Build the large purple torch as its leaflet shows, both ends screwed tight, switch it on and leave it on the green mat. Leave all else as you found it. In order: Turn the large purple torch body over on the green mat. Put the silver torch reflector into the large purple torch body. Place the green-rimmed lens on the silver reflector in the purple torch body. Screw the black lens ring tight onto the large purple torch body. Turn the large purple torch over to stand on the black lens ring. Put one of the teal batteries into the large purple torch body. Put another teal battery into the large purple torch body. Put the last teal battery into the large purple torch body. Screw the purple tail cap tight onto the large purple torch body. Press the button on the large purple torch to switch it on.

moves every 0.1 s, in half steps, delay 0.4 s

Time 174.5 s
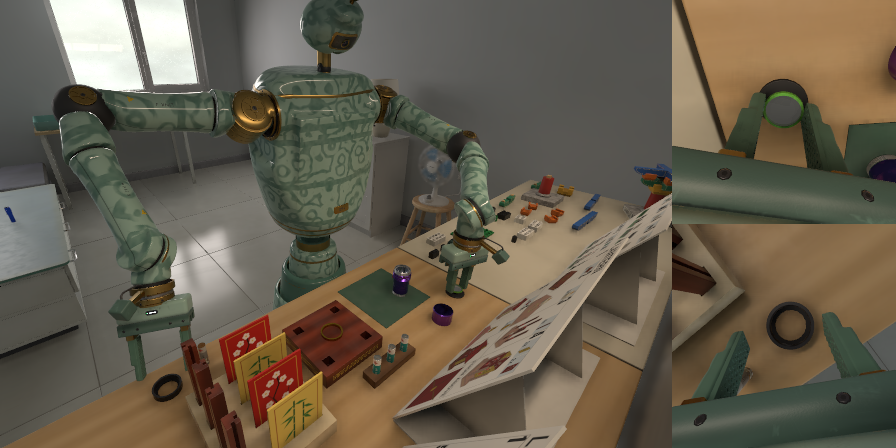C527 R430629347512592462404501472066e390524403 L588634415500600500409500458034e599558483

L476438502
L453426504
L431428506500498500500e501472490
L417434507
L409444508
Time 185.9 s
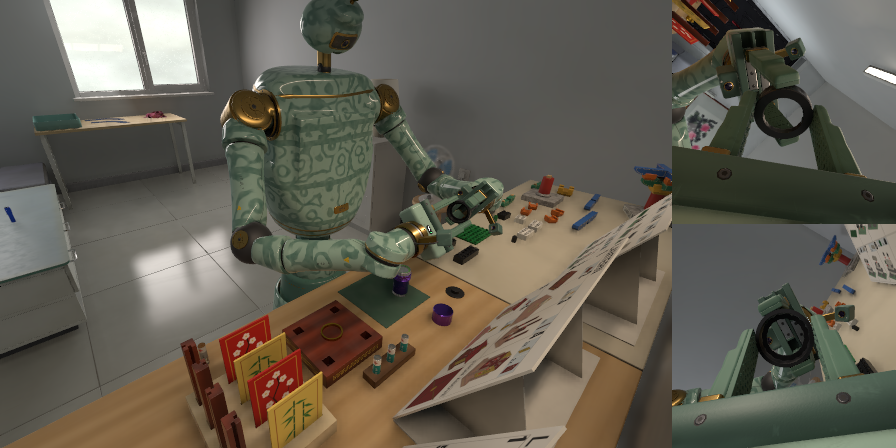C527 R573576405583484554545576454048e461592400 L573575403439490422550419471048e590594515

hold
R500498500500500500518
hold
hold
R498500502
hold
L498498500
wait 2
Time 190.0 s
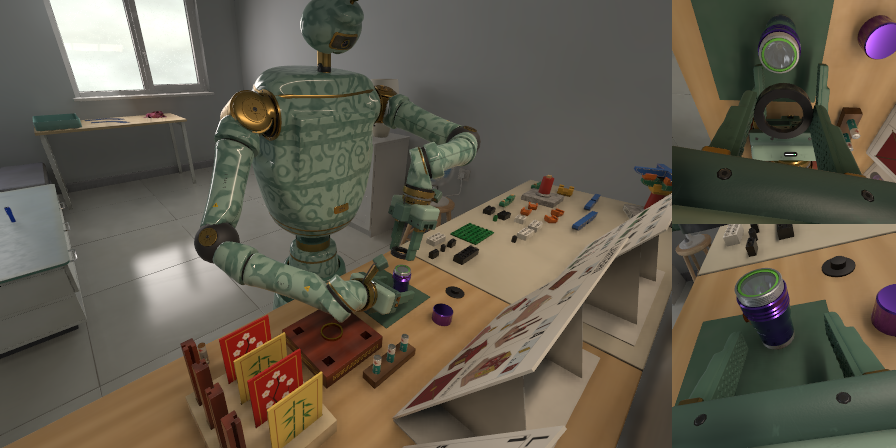C527 R545630409568537563568499427070e442591399 L547606410486598487552496415048e597554478

L500508502
L500504502500500500500
L500502502
hold
hold
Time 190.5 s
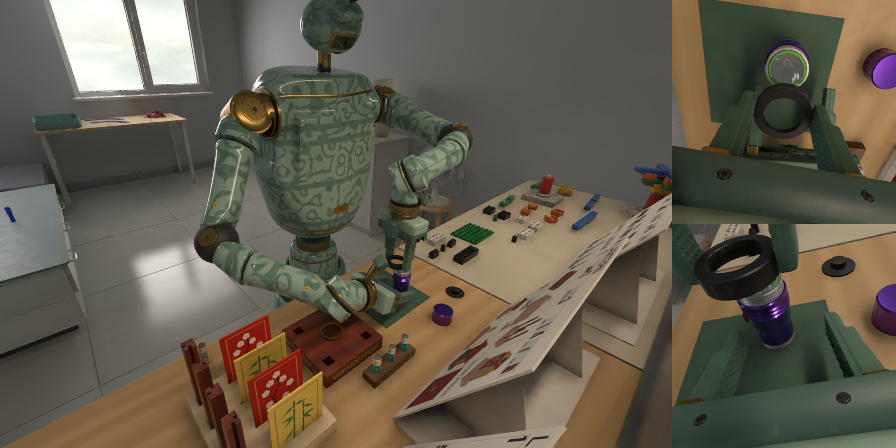C527 R545630409568537563568499427070e442591399 L546612410500600500559500419048e587551469

L500500500
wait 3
R500508518
R503516534502500502500
R513518535
R522514526
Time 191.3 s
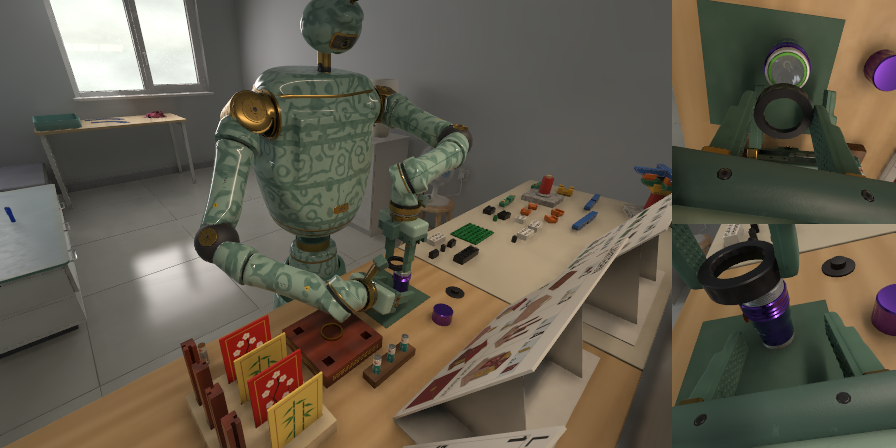C527 R545630409568537563568499427070e442591399 L546613411500600500559500419048e587551469

R519510518
R513506513
hold
R502500502
hold
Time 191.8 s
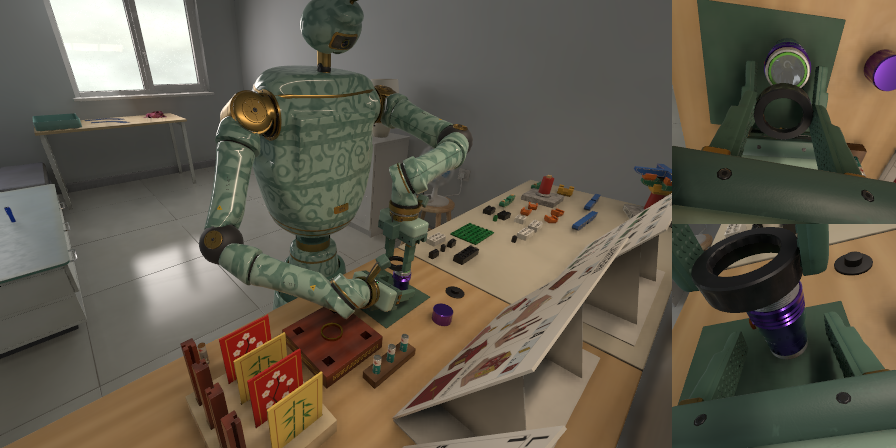C527 R548633416567537564569501427070e444593401 L546613411500600500559500419048e587551469

R500500502500500500460
R500498502500500500460
R500498500500500500460
R500498500500500500490
R500498500500500500490
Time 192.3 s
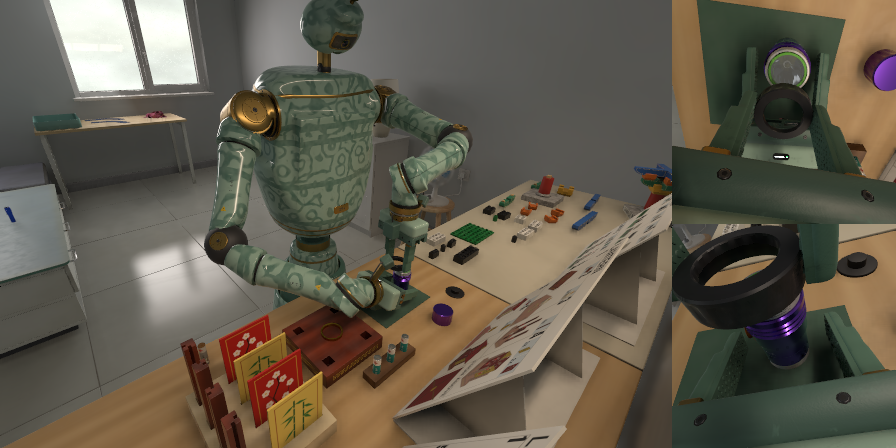C527 R549634417567537564568501427070e446594402 L546613411500600500559500419048e587551469

R500498502500500500490
hold
hold
R498500500
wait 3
L509504509
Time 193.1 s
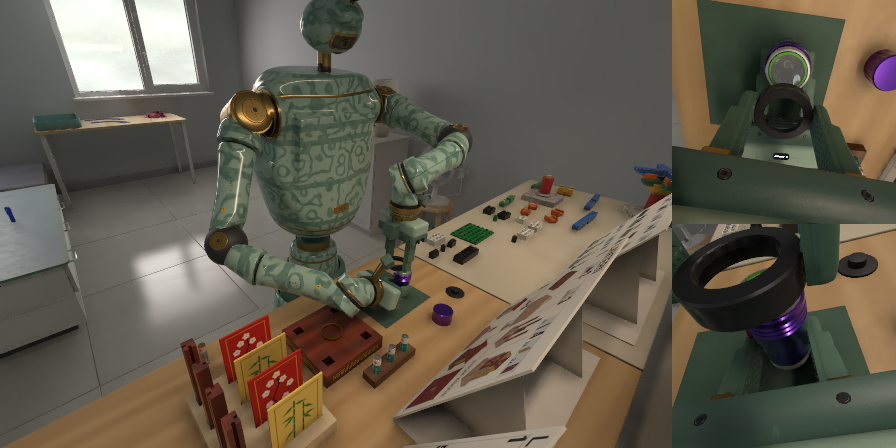C527 R550634418567538564568501427037e446594402 L546613411500600500559500419048e587551469

L519510518
L522512522
L520510520
L513510511
L504512504
